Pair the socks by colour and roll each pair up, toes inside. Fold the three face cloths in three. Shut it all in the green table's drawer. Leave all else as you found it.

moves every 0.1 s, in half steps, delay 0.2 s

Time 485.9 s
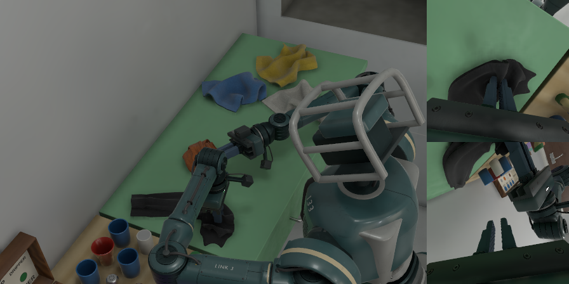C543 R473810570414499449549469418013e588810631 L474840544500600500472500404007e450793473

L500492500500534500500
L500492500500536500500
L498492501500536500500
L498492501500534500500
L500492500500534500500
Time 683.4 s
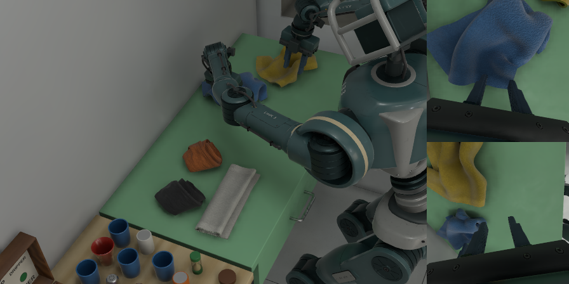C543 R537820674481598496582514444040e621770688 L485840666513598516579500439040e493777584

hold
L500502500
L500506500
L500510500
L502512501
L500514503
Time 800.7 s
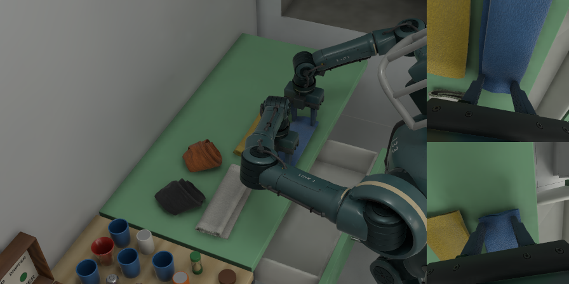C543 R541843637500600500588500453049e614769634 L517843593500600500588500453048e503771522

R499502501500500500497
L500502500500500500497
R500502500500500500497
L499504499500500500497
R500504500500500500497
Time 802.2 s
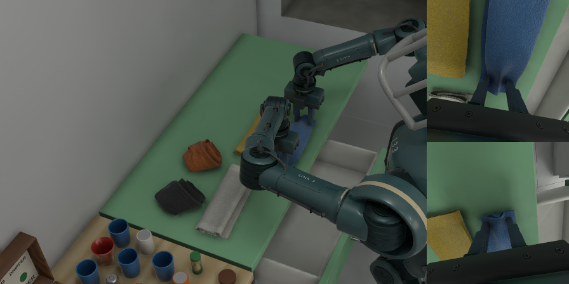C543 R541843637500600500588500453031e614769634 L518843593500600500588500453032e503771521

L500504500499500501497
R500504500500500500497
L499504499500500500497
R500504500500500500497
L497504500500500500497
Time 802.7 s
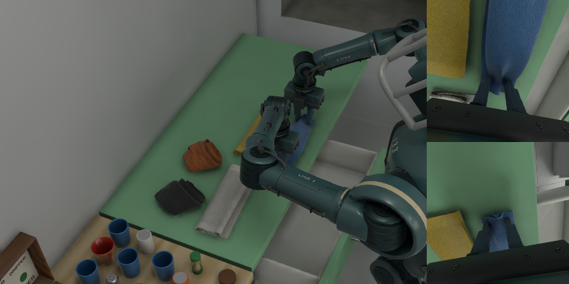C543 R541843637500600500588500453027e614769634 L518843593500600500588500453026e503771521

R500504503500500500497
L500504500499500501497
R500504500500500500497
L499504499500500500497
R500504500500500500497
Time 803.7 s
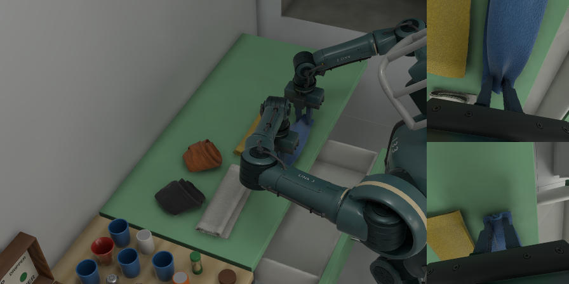C543 R541843637499600500589501453021e614769634 L517843593500600500588500453019e502771521

R500504500500500500497
R500504500500500500497 L500504500500500500497
R501504501500500500497
R501504501500500500497 L500504500500500500497
R501504501500500500497
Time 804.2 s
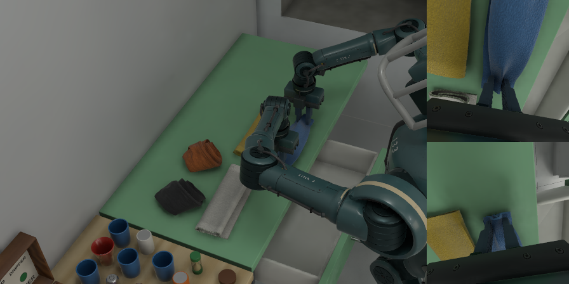C543 R541843637500600500589500454019e614769634 L517843593500600500588500453015e503771521

R500504500500500500497 L499504499500500500497
R500504500500500500497
R500504503500500500497 L500504500499500499497
R501504501500500500497 L500504500497500500497
R500504500501502499497 L500506500499500501497
R500504500501502499497 L500504500500500500497
R501504501500500500497 L499504499500500500497
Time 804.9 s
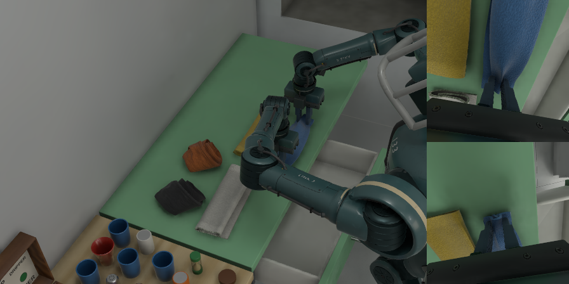C543 R541843637500600500588500453019e614769634 L517843593500600500588500453013e503772522

R501504501500500500497 L499504499500500500497
R500504500500500500497 L500504500500500500497
R499504501500500500497 L500504500500500500497
L500506500500500500497
hold
R501504501500500500497 L499504499
R501504501500500500497
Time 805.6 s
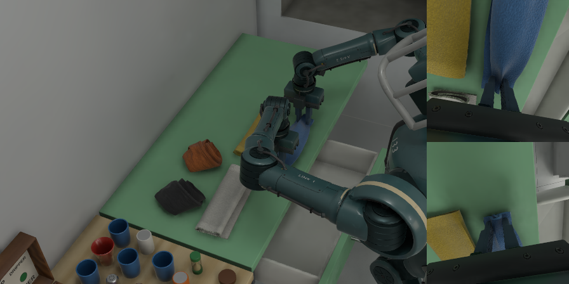C543 R541843637500600500588500453019e614769634 L517843593500600501588500453013e503772521

R500504500500500500497
R500504500500500500497 L499504499499500501497
R501504501500500500497
R501504501500500500497
R500504500500500500497
R499504501500500500497
hold
R501504501
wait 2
R500504500501500499491 L500504500500500500494
R500504500501500499491 L500504500500500500494
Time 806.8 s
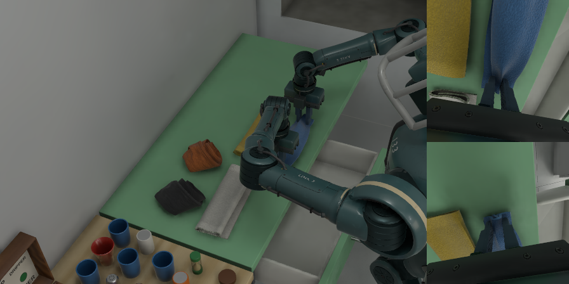C543 R541843637499600500588501453019e614769634 L517843593500600500588500453012e503772521

R499504501500500500492 L499506499499500499494
R500504503500500500492 L499506499497500500495
R501504501500500500492 L499504499499500501495
R501504501500500500493 L499504499500500500495
R500504500500500500493
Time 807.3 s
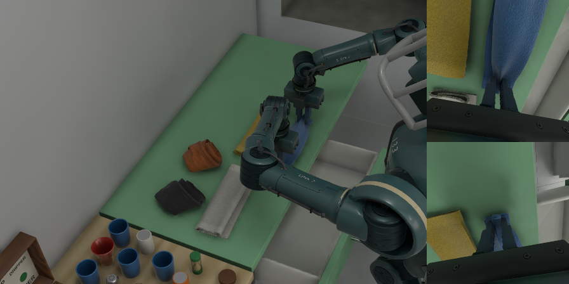C543 R541843637500600500588500453014e614769634 L517843593500600500589500453009e503772521

R500504500500500500493
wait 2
R501502501 L499502499
R501496501 L499496499
R500490503 L499490499
R500484503 L499486499
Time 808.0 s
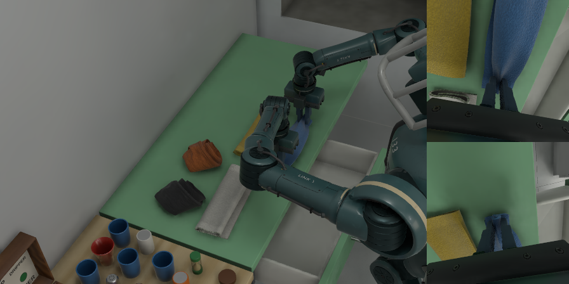C543 R541843637500600500588500453013e614769634 L517843593500600500588500453009e503772521

R501480501 L500482500e499482499
R500480500 L500480500
R499480501 L500480500
R499482501 L499482499
R500486500e500488500 L499486499
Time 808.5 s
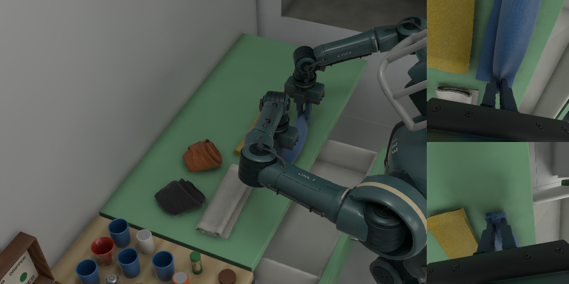C543 R541838638500600500588500453013e615768635 L517838593500600500589500453009e502769521

R500490500e500490500 L500490500
Re497496500
hold
hold
hold
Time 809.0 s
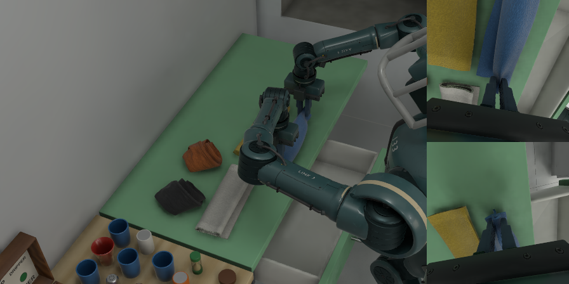C543 R541835638500600500588500453013e615766635 L517835593500600500589500453009e502766521

R500504500 L499504499
R500510500 L497510500
R500518500 L497518503
R500522500 L497522503
R501522499 L499524501
R501520499 L500522500
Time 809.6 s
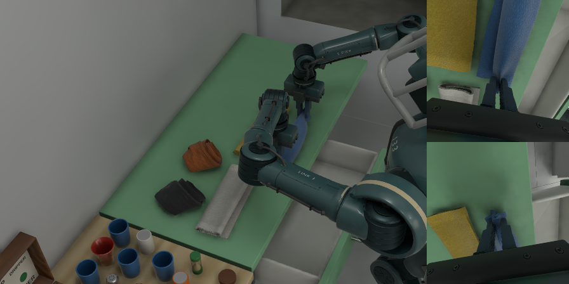C543 R541837638500600500588500453013e615767635 L517837593500600500589500454009e502768521

R500518500 L503518500
R500514500 L503514500
R500508500 L501508499
hold
hold
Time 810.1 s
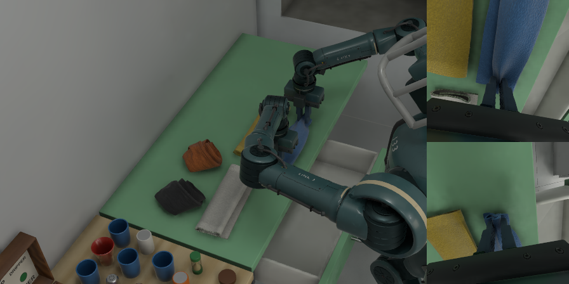C543 R541842637499600500588501453013e614769634 L517843593500600500589500454009e503771522

hold
R501504501 L500502500500500500540
L500502500500500500540
L500502500499500501539
hold
hold
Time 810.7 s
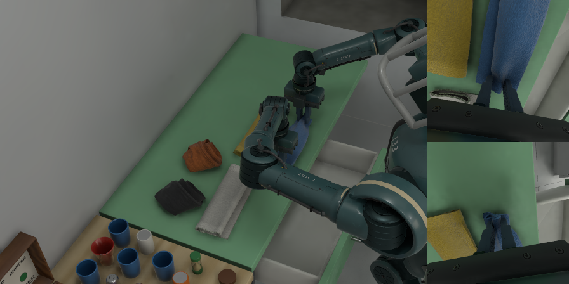C543 R541842637499600500588501453013e614769634 L517843593500600500589500454026e503771521

hold
hold
hold
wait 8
L501492499
L504482499
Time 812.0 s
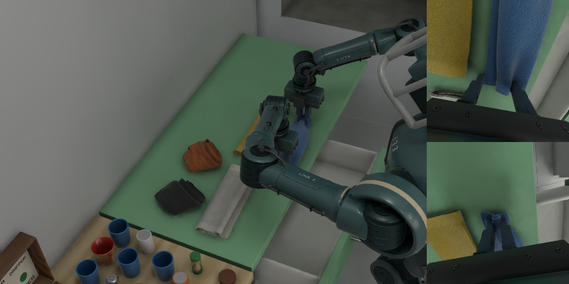C543 R541843637500600500588500453013e614769634 L517843593500600500589500454052e503771522

L504476499
L504478499
L503486500
hold
hold
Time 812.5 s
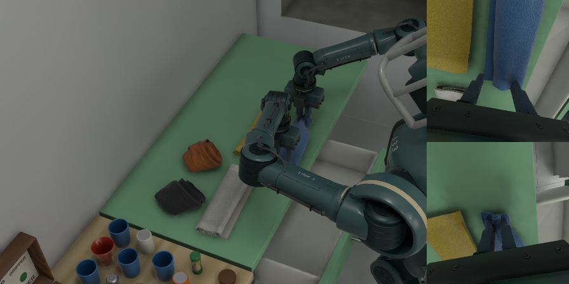C543 R541843637500600500588500453013e614769634 L518838592500600500589500453052e502768521

hold
L509502497
L520502495
L526504495
L523504495
L514502497
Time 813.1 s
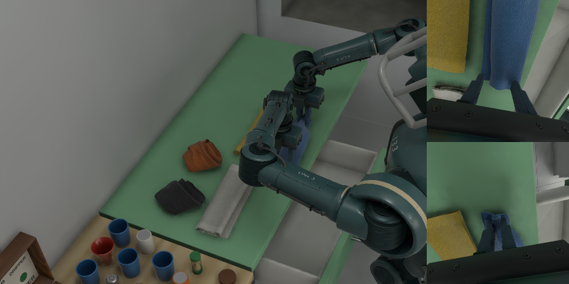C543 R541843637500600500588500453013e614769634 L520838592500600500589500454052e502768521

hold
hold
hold
L499506501
L499512501
L500516500
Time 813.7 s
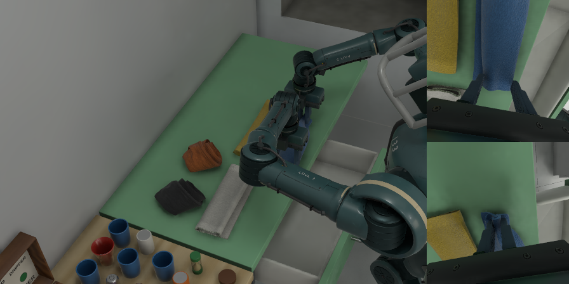C543 R541843637500600500588500453013e614769634 L523838591500600500589500454052e503768521

L500518500
L499516501
L499514501
L500508500
hold
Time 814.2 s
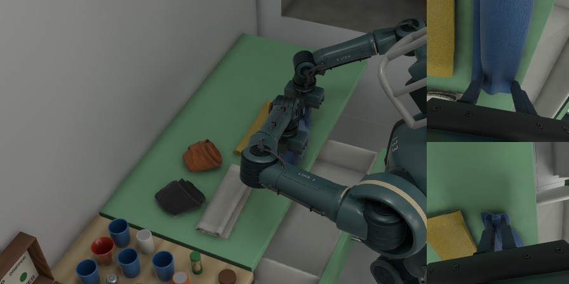C543 R541843637500600500588500453013e614769634 L523842591500600500589500454052e503771522

hold
hold
L500490500
L500480497
L500476497
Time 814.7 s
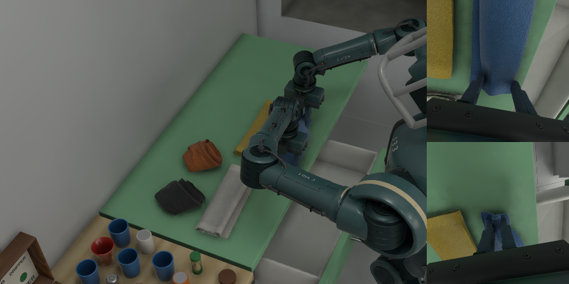C543 R541843637500600500588500453013e614769634 L523843591500600500589500454052e503771522

L500476500
L500486500
L500496500
hold
hold
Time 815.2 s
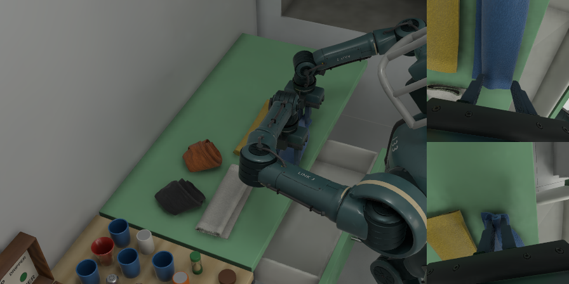C543 R541843637500600500588500453013e614769634 L523838591500600500589500454052e502768521

L501498499500502500462
Re499500501 L504498496e499492499
L504498496e499492499
L506498497e500496500
L504498499
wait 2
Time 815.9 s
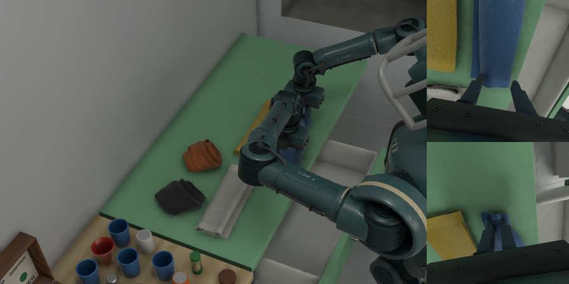C543 R541843637500600500588500453013e614769634 L524837590500600500588500453052e502767521

hold
hold
hold
hold
hold
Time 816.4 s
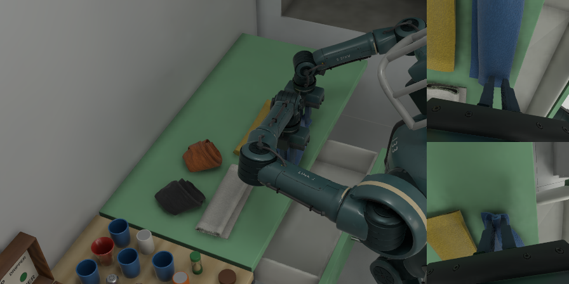C543 R541843637500600500588500453013e614769634 L525837590500600500588500453014e502767521

L500512500
L500522500
L500528500
L500526500
L500518500
hold
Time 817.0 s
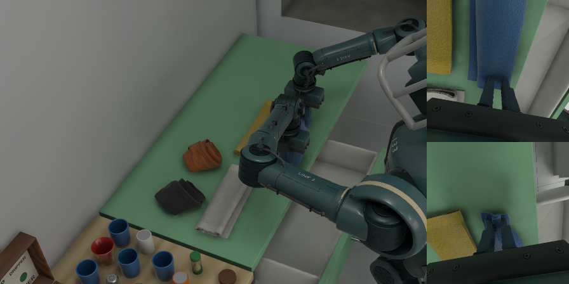C543 R541843637500600500588500453013e614769634 L524841590500600500588500453014e502769521

hold
L494504503500500500512
L490504504
L493502504
hold
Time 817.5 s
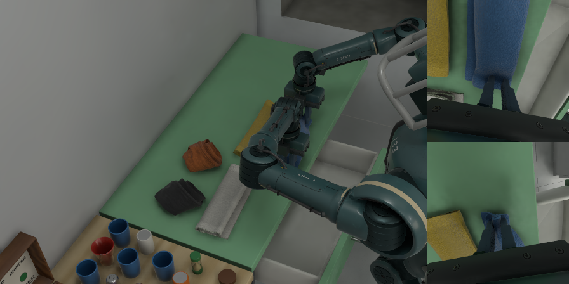C543 R541843637500600500588500453013e614769634 L524843590499600500588500453018e502771521

hold
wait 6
L494502503499500499512
L490502504
hold
hold
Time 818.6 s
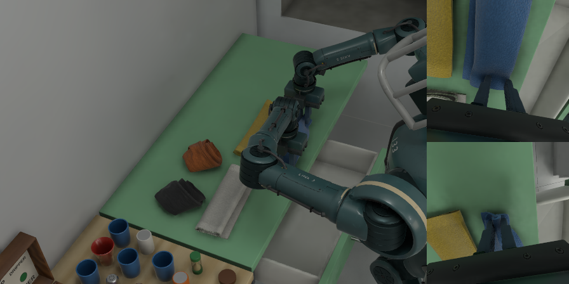C543 R541843637500600500588500453013e614769634 L523843591500600500588500453027e503771521

L499502501
hold
hold
hold
hold
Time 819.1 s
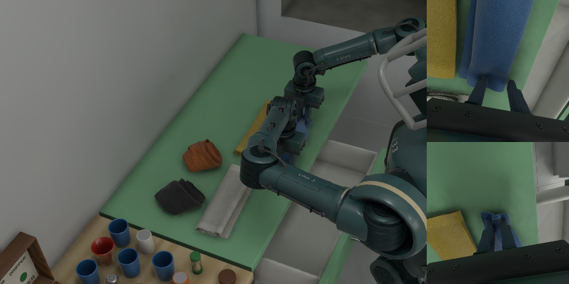C543 R541843637500600500588500453013e614769634 L522843592500600499588500453038e503771522

hold
hold
L494502503500500500512
L490502504
L493502504
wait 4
L506502497
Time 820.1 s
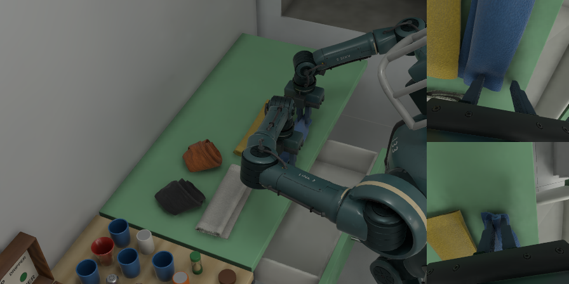C543 R541843637500600500588500453013e614769634 L520843592500600500588500453050e503771522

L510502493
L516502490
L519502490
L516502490
L514502492
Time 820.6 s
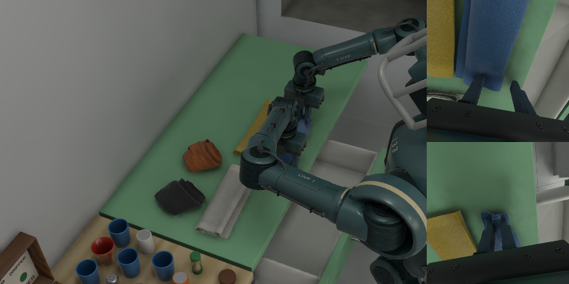C543 R541843637500600500588500453013e614769634 L523843591500600500588500453050e503771521

L509502495
hold
hold
L500496500e500492500
L499490501e500488500
